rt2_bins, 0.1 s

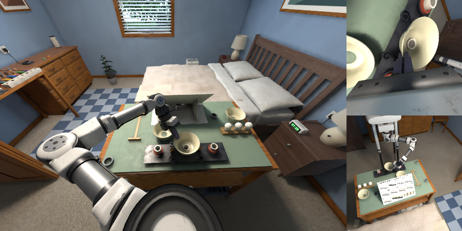R 613 -20 134, -33 -44 -83, -55 -63 55, 3. Base. Head 0 45. Camera 252 0 658, 71 0 -71, 0 -100 0

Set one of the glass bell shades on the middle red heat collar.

0 128 128 126 128 128 128 255 128 128 128 128 128
